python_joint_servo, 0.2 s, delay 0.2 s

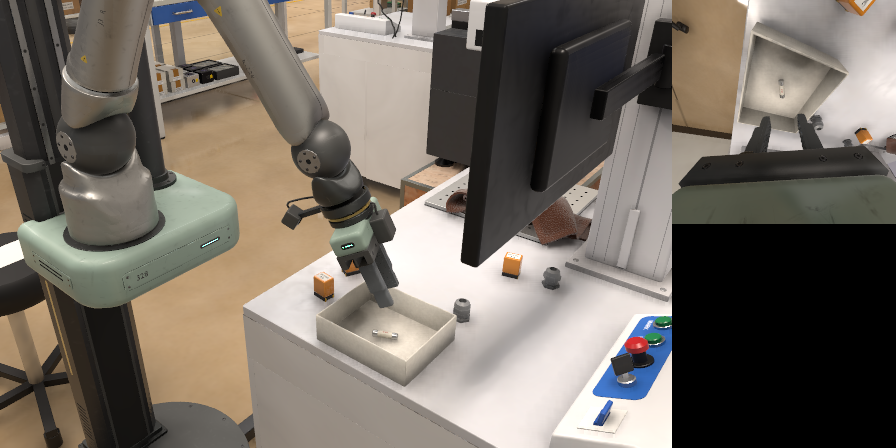R joints -4 23 13 127 0 6 -12, 503 146 90, 37 19 -91, -46 89 0, 38. Torso joints 476. Camera 927 -447 588, -58 66 -48, 76 65 -1
arm.servo_j([-0.073, 0.409, 0.222, 2.219, 0.002, 0.108, -0.216])
arm.gripper.move(0.038)
torso.move(0.476)

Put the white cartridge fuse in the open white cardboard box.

arm.servo_j([-0.021, 0.233, 0.288, 2.260, 0.044, 0.242, -0.224])
